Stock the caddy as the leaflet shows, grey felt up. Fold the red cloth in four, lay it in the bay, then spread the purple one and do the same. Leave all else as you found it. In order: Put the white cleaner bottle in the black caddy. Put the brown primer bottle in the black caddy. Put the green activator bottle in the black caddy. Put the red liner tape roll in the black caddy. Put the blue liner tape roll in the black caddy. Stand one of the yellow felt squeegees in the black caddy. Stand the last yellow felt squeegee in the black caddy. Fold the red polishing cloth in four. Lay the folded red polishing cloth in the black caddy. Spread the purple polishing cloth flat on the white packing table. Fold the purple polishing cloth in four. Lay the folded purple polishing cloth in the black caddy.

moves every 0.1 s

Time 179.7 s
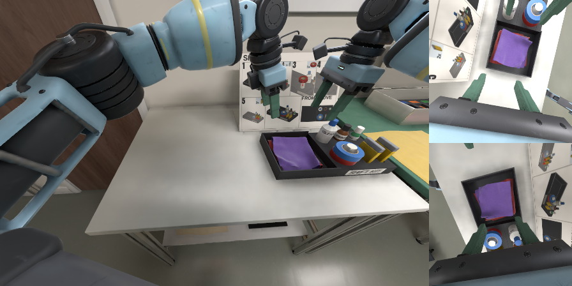C543 R577558339493600500494500600060e597524267 L541557342534594502506500400061e456521305 E514543

hold
hold
hold
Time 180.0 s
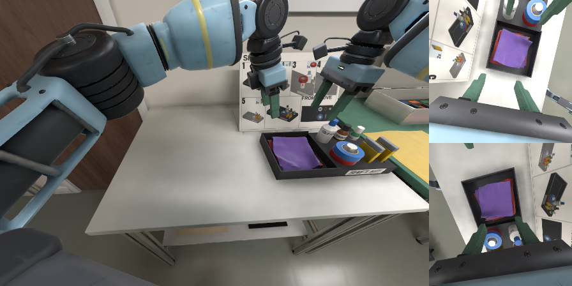C543 R577558339493600500494500600060e597524267 L541557342534594502506500400061e456521305 E514543

done
